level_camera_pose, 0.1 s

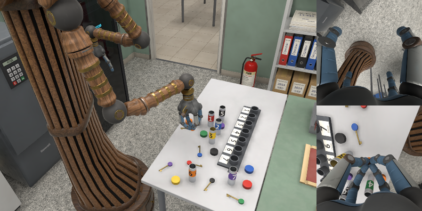R 126 1038 1136, 10 98 -15, -39 18 90, 7, tips 0 -14 175, 15 0 176, 0 13 176, -15 0 176. L -506 990 1784, 0 100 0, 37 0 93, 195, tips 0 110 179, 110 0 179, 0 -110 179, -110 0 179. Base. Camera 1937, -4 61 79, 100 6 0
R531760534510598485461518590007t500500500i500500500m500500500r500500500 L373747696500600500537500593195t500500500i500500500m500500500r500500500 B500500500

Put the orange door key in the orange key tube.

R531752527520592467473538588000t500519487i469500476m500471478r531500476
